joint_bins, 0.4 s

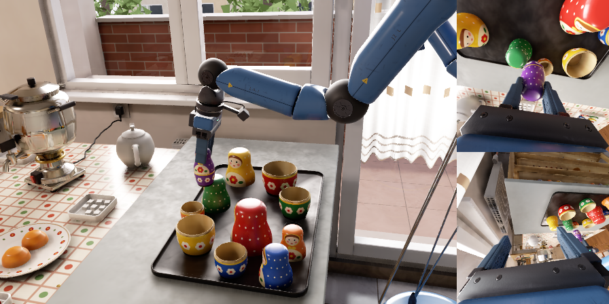R joints 23 -9 141 35 -109 -44, 408 -223 330, 47 39 -79, -64 77 0, 94. L joints 17 25 80 -1 -94 7, 598 380 197, 17 8 -98, -42 91 0, 41. Torso joints 791. Base. Camera -122 1113 676, 59 -69 -42, -77 -63 -5

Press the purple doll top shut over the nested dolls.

129 128 128 128 128 128 255 142 142 85 126 157 145 3 128 128 128 128
